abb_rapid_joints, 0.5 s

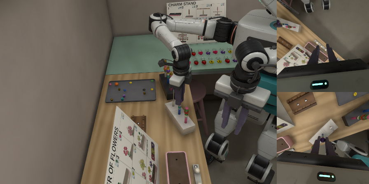R joints 102 65 -97 125 -83 90 -40, 366 -265 133, 0 0 -100, -99 -16 0, 21. L joints 112 4 -88 56 107 -105 55, 520 20 298, 0 0 -100, 0 100 0, 30. Torso joints 333. Base. Camera 1020 138 864, -53 -54 -66, -66 75 -9
T_ROB_R: MoveAbsJ [102.4,64.8,-97.2,124.5,-83.3,90.3,-39.9], vmax, fine, tool0;
T_ROB_R: g_MoveTo 21.2;
T_ROB_L: MoveAbsJ [112.1,4.3,-88.4,56.5,106.9,-104.8,54.8], vmax, fine, tool0;
T_ROB_L: g_MoveTo 30.3;
Set_torso [333.3];
Set_base [0.0,0.0,0.0];

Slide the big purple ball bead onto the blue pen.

T_ROB_R: g_MoveTo 36.2;
Set_base [0.3,0.0,0.0];
